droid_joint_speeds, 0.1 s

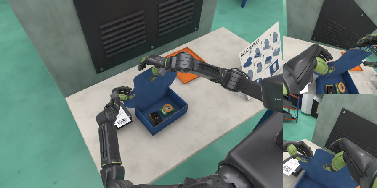R joints 65 10 -49 96 21 -80 57, 604 38 306, 33 30 -90, 93 5 36, 55, tips 15 12 124, 21 82 125, 4 82 125, -12 82 122, -27 84 109. L joints 51 40 -47 79 100 -37 31, 622 121 216, 0 -91 -42, -100 0 1, 23, tips 15 -27 124, 21 -64 126, 4 -66 125, -12 -65 122, -27 -67 109. Torso joints 444. Base. Camera 36 421 989, 54 -33 -77, -58 -81 -6

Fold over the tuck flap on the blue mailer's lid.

[-0.02, -0.02, -0.03, -0.03, -0.01, 0.00, -0.01, 0.42, 0.000, 0.000, 0.000, 0.000, 0.000, 0.000, 0.000, 0.000, 0.000, 0.000, 0.000, 0.000, 0.000, 0.000, 0.000, -0.01, -0.12, -0.09, 0.01, -0.18, 0.12, 0.14, 0.84, 0.001, -0.021, 0.001, 0.000, 0.020, 0.000, 0.000, 0.013, 0.000, 0.000, 0.017, 0.000, 0.000, 0.012, 0.001, 0.000, 0.000, 0.000, 0.00]
